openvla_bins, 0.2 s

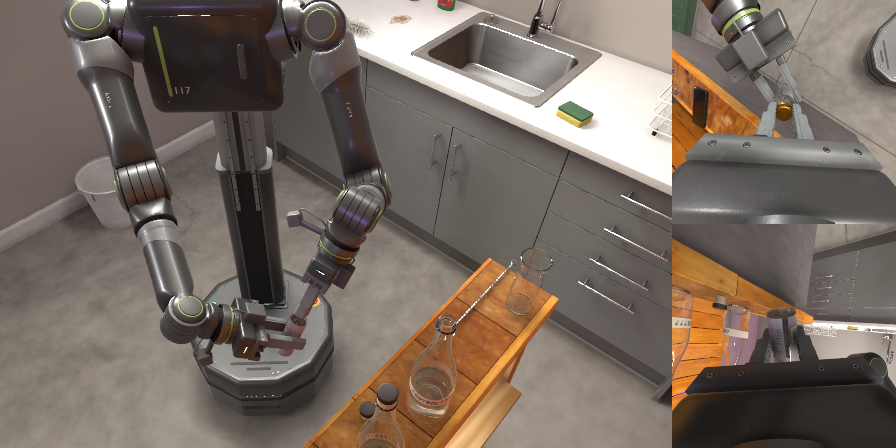R -74 206 1024, 87 22 43, -27 -52 81, 32. L -56 149 993, -43 81 39, 27 -29 92, 22. Camera 937, 0 -71 -71

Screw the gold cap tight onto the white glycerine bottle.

128 128 128 128 129 128 163 128 128 128 128 128 128 3
